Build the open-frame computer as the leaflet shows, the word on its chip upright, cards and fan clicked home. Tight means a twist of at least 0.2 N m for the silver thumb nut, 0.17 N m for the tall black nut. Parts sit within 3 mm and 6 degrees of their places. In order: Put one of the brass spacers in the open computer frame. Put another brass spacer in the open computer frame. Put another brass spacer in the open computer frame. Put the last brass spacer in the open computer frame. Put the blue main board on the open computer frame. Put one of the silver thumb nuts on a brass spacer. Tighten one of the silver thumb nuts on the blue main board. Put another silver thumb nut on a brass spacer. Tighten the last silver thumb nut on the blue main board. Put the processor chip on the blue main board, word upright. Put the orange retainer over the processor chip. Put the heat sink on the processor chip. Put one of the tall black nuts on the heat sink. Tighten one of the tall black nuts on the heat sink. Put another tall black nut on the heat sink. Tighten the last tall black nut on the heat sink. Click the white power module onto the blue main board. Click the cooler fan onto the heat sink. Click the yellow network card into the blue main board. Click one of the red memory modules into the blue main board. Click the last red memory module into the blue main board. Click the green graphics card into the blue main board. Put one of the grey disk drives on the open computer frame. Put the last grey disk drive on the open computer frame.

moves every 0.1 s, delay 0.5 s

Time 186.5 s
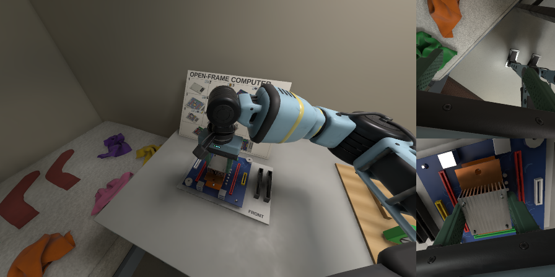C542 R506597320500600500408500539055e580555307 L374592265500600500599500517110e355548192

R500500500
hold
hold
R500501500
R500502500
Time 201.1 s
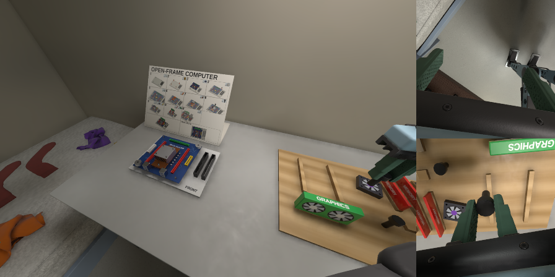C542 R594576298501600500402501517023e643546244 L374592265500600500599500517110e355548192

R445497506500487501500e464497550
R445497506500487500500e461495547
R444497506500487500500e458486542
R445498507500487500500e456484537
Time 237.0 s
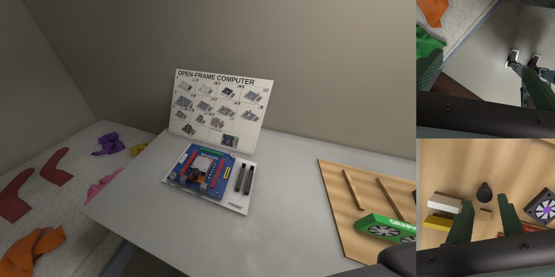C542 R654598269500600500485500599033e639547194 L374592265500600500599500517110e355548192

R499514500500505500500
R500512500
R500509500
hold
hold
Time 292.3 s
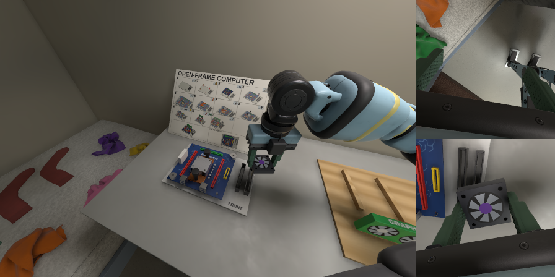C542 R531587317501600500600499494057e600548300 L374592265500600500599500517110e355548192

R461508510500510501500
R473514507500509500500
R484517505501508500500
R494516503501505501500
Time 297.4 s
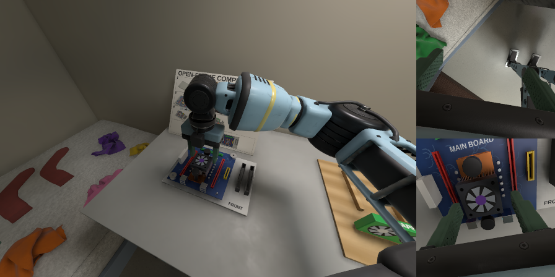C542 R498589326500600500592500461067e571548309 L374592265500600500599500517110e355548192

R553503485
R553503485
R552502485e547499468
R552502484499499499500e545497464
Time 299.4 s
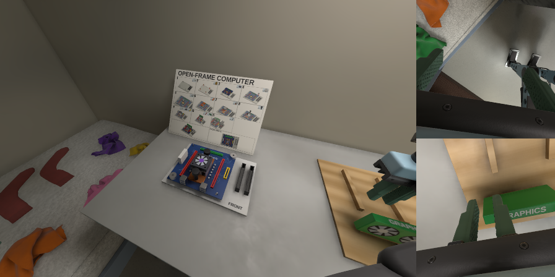C542 R609590288500600500593500462021e645545221 L374592265500600500599500517110e355548192

R547502473
R546502471
R545502469e489502475
R544502468e490503479
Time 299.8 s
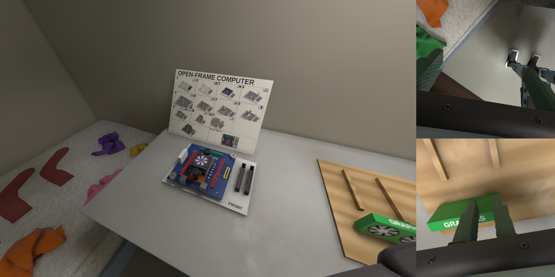C542 R631592277499600500593501463021e642545202 L374592265500600500599500517110e355548192

R541503467e490503480
R535507468e491503483
R529510472499499499500
R521513479
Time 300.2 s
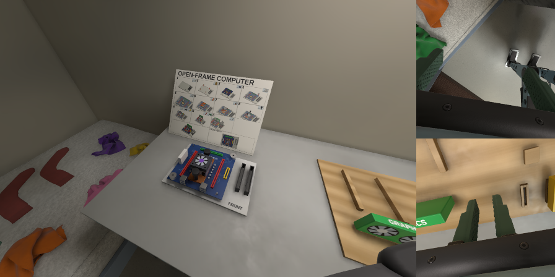C542 R651592264499600500593501463021e637544189 L374592265500600500599500517110e355548192

R514515485
R507514492
R502511498
R500507501
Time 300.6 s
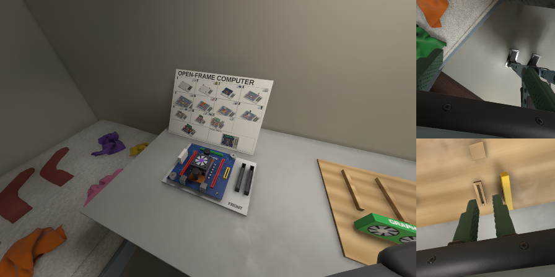C542 R666595251499600500593501464021e633546182 L374592265500600500599500517110e355548192

R500504501
R500502500
hold
hold
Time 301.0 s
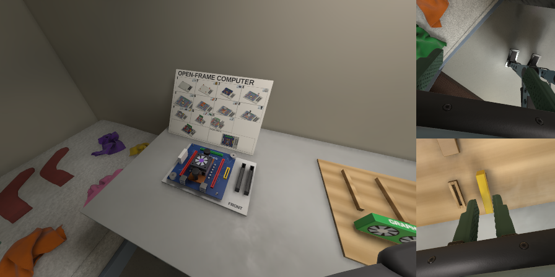C542 R670601246500600500593500464021e632547181 L374592265500600500599500517110e355548192

R500505500
R499510500
R500513500e500507500
R500513500
R500511500
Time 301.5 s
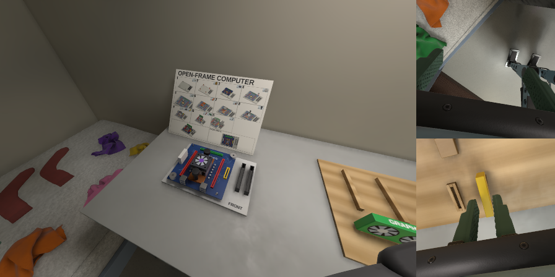C542 R670602246500600500593500464021e632547181 L374592265500600500599500517110e355548192

R500509500
R500505500
hold
hold
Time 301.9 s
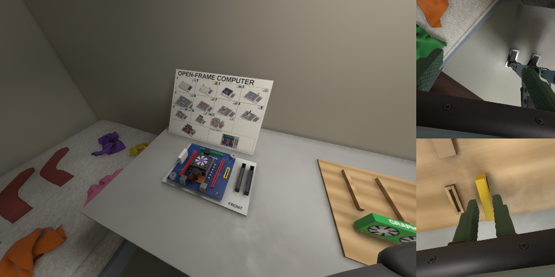C542 R670606246500600500593500464021e632549181 L374592265500600500599500517110e355548192

R500500500500500500486
hold
hold
hold
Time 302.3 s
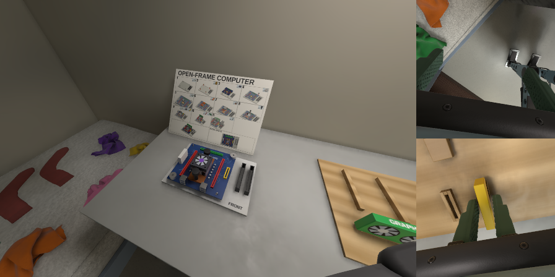C542 R670610246500600500593500464021e632549181 L374592265500600500599500517110e355548192

hold
hold
R500492500
R499482501
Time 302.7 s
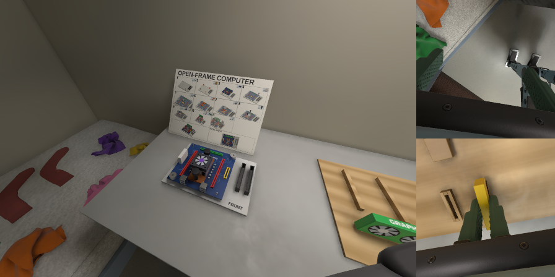C542 R670610246500600500593500464011e632549181 L374592265500600500599500517110e355548192

R494475509
R488473519e506494510
R481479532500501500500e510497517
R474487542e513497524
R469493545e515499531
R467496545e514500532
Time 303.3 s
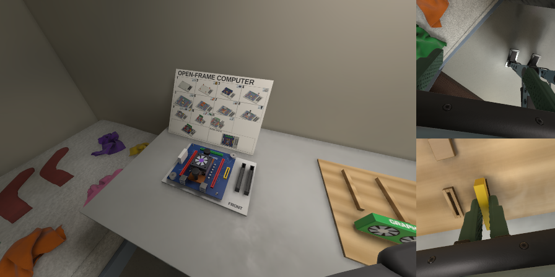C542 R669604247500600500593500464011e632547181 L374592265500600500599500517110e355548192

R466498544e513500534
R464499543e512502537
R463498542
R462498540
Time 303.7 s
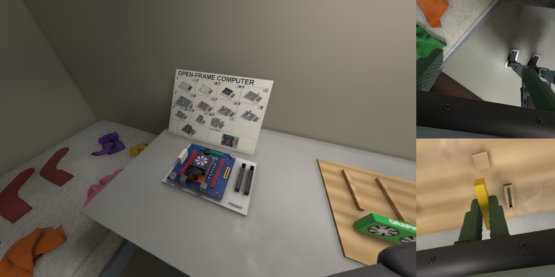C542 R660596262500600500593500463011e638546191 L374592265500600500599500517110e355548192

R460498538
R457498536
R456498534
R455498532500501500500
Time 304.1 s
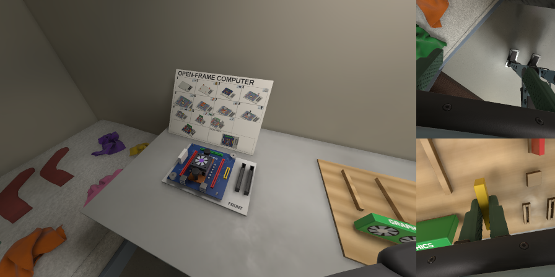C542 R645596281500600500593500463011e643546208 L374593265500600500599500517110e355548192

R453497530
R452497528
R451498525
R450498523
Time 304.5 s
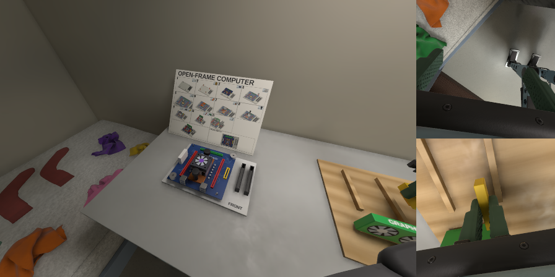C542 R627595298500600500593500463011e645546227 L374593265500600500599500517110e355548192

R449498521
R448498518e483501543
R447498515
R446497514
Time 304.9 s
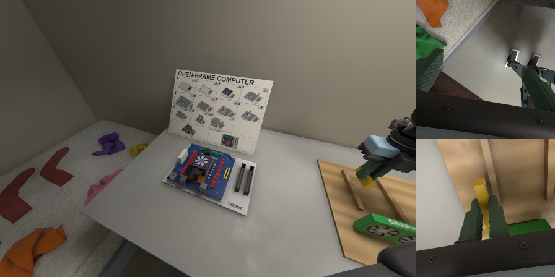C542 R607594311501600500592499462011e642548247 L374593265500600500599500517110e355548192

R445498511
R445498508500501501500
R445498506e468498536
R445498504e464496535
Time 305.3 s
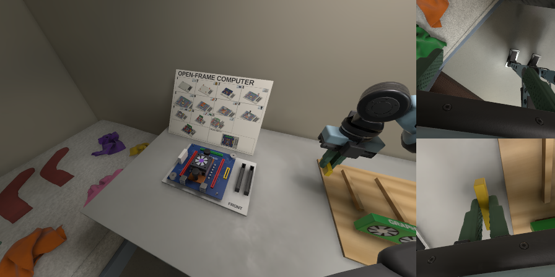C542 R585593320501600500592499462011e634548267 L374592265500600500599500517110e355548192

R444497502501500500500e462498533
R445498500e460499530
R445499498e458497527
R447500496
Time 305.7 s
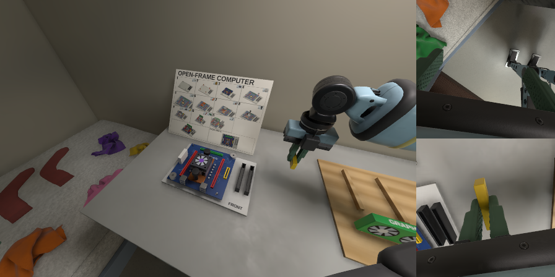C542 R561592324500600500592500461011e621549284 L374592265500600500599500517110e355548192

R452505495
R460511495
R474516497
R486520498
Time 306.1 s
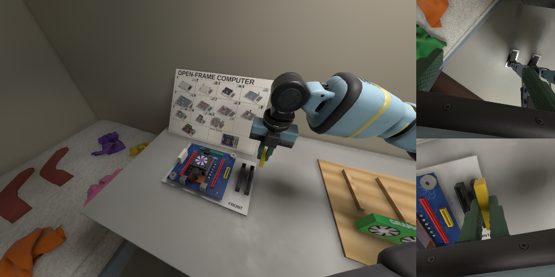C542 R536591325500600500592500461011e603547298 L374592265500600500599500517110e355548192

R495517499
R499512500500501500500
R500507500
R500504500
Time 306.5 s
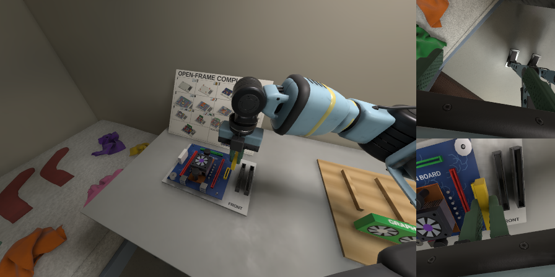C542 R517594324500600500592500461011e589550304 L374593265500600500599500517110e355548192

hold
hold
hold
R500502500
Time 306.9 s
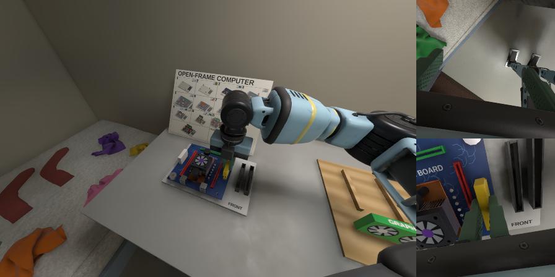C542 R515601323500600500592500460011e588553305 L374593265500600500599500517110e355548192

R500504500
R500505499
R501504499
R501504500
R500504500
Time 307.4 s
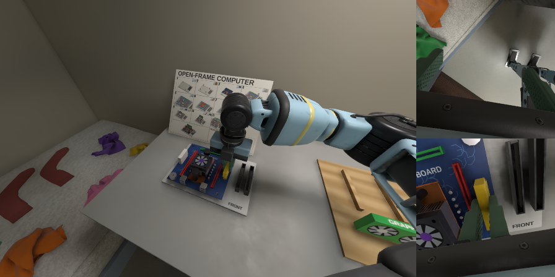C542 R515602323500600500592500460011e588553305 L374593265500600500599500517110e355548192

R500504500
R500505500
R500507500e501500500
R500510500
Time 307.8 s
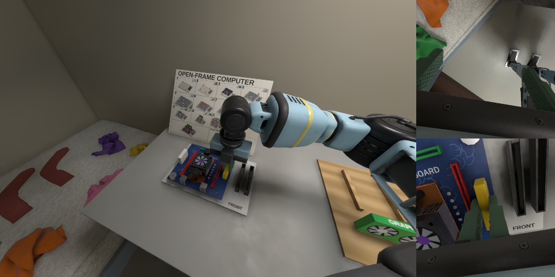C542 R515603323500600500592500460011e588555304 L374593265500600500599500517110e355548192

R500512500
R500515500
R500517500
R500519500
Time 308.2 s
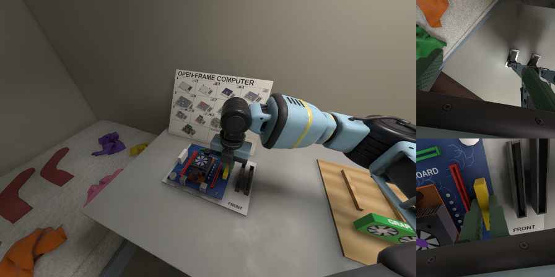C542 R515604323500600501592500460011e588554305 L374593266500600500599500517110e355548192

R500520500
hold
R500518500
R500517500
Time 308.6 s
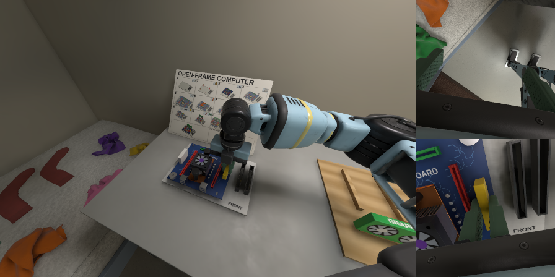C542 R515605324500600501592500460011e588554305 L374592266500600500599500517110e355548192

R500512500
R500506500
R500503500
R500500500
R500499500
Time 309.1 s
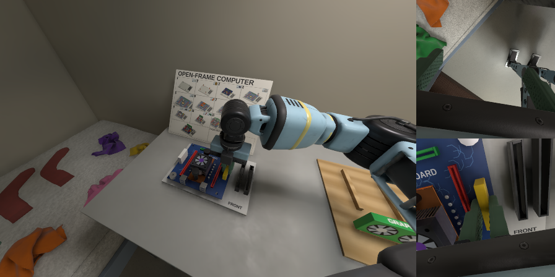C542 R515605324500600500592500460011e588555305 L374592266500600500599500517110e355548192

hold
hold
R500498500500499500510
hold
R500499500
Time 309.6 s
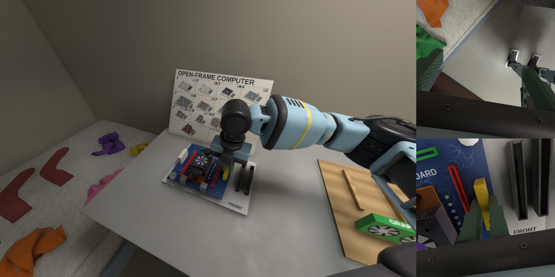C542 R515605323500600500592500460011e589555304 L374592265500600500599500517110e355548192

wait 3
R500492500
R501483500
R508475503
R518473505e512484496
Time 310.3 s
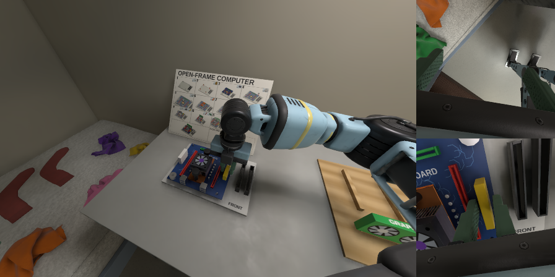C542 R515605323500600500592500461021e589555304 L374592265500600500599500517110e355548192

R532479507e526487490
R546487508500500500495e536493484
R552495506e541499479
R554498503e542500475
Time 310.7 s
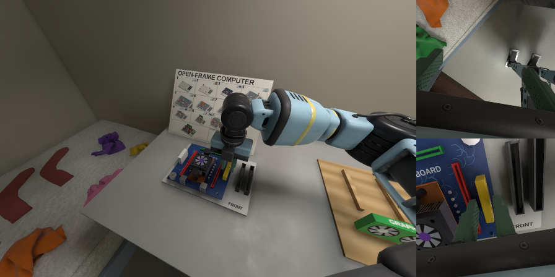C542 R516598324500600500592500461021e590552304 L374592265500600500599500517110e355548192

R554500500e541501472
R553500497e538500470
R553500495
R553500494
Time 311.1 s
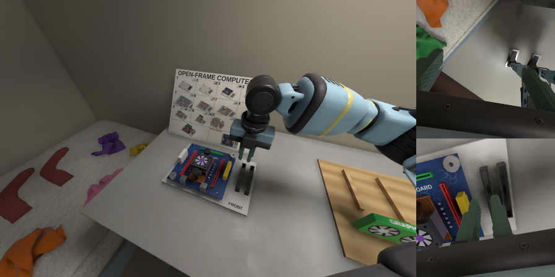C542 R534592326500600501592500461016e604548298 L374592265500600500599500517110e355548192

R553500492
R553500490500499500500
R553500489
R553500488
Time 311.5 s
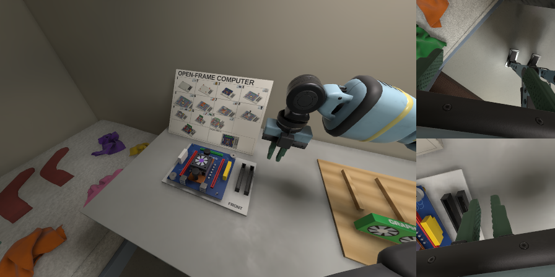C542 R557592325500600501592501461016e621549284 L374593265500600500599500517110e355548192

R552500487
R551500486
R551500485
R551499485499499499500
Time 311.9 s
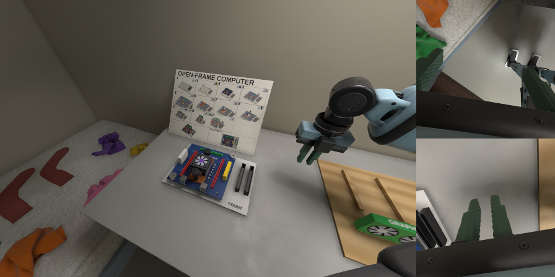C542 R581592321499600501592501462016e634549267 L374593265500600500599500517110e355548192

R551499484
R551500484e508499465
R550500483e505501468
R550500482500500500500e503501470
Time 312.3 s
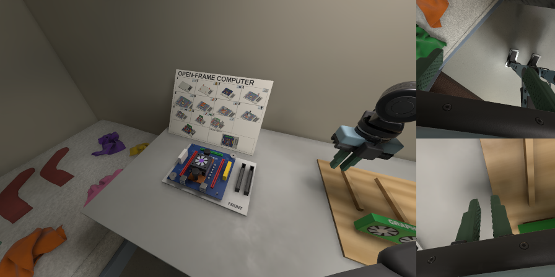C542 R603592314500600501592501462016e642548249 L374593265500600500599500517110e355548192

R550500481e502501472
R550500481
R550500481
R550500481
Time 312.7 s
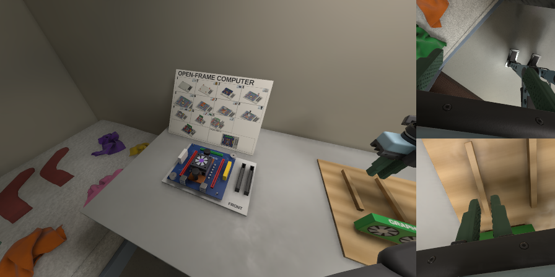C542 R625591307500600500593500463016e645547234 L374592265500600500599500517110e355548192

R548500480
R547502480
R542505482500499499500e499502490
R536508485
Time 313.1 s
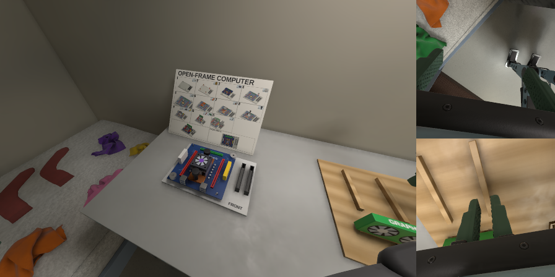C542 R647592298500600500593500463016e645547223 L374592265500600500599500517110e355548192

R527512489
R518515492
R509513496500500500500
R503511499
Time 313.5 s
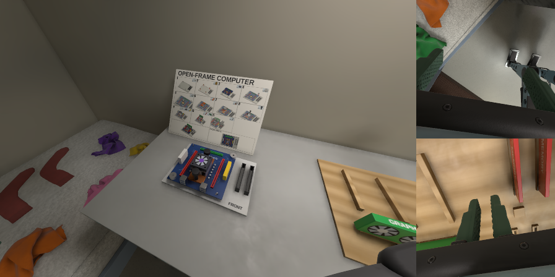C542 R667593290500600500593500463016e645546217 L374592265500600500599500517110e355548192

R499507500
R499504500
hold
hold
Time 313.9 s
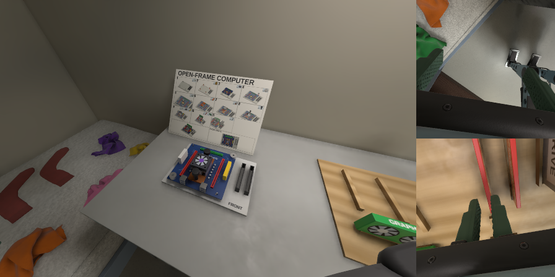C542 R676598286500600500593500464016e645546216 L374592265500600500599500517110e355548192

R500500501
hold
hold
hold
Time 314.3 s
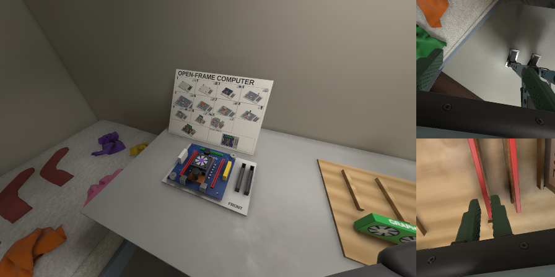C542 R676600286500600500593500464016e645546216 L374592265500600500599500517110e355548192

R503505506
R505510513
R506513515
R505514512
R503512508
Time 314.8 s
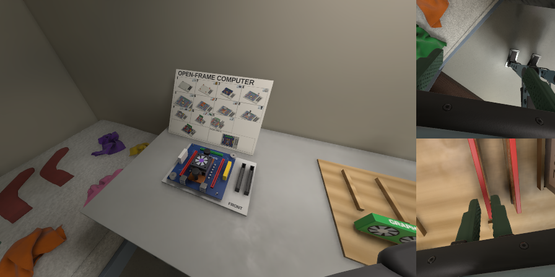C542 R676600286500600500593500464016e645546216 L374592265500600500599500517110e355548192

R502509504
R501504502
R500501501
hold
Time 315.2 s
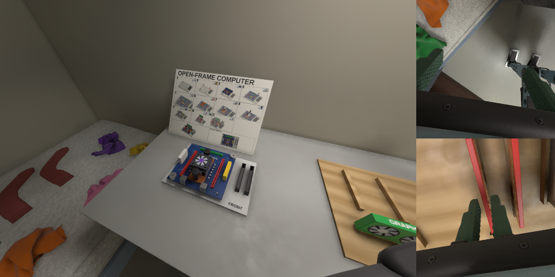C542 R678605291500600500593500464016e645547223 L374592265500600500599500517110e355548192

R500500500500500500484
hold
hold
hold
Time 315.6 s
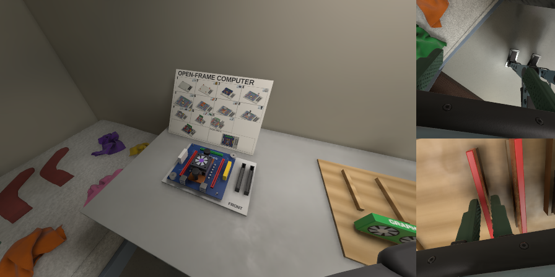C542 R679608293500600500593500464016e645547225 L374592265500600500599500517110e355548192

hold
hold
R500491500
R500482500
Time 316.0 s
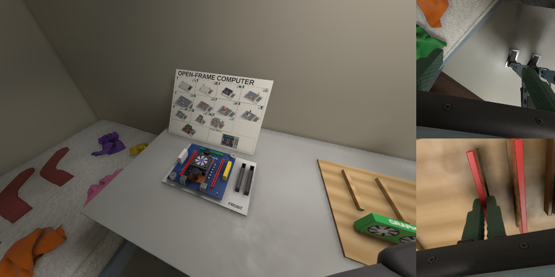C542 R679608293500600500593500464006e645547225 L374592265500600500599500517110e355548192

R499471500
R495464500e500501499
R479466501
R461474502
R450484503
R446492503
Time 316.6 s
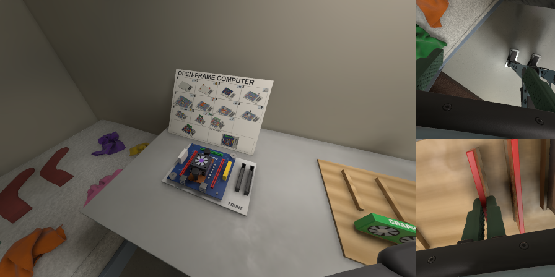C542 R679600293500600500593500464006e645546224 L374592265500600500599500517110e355548192

R445497503500501501500e500503496
R445499503
R445498504
R444498504
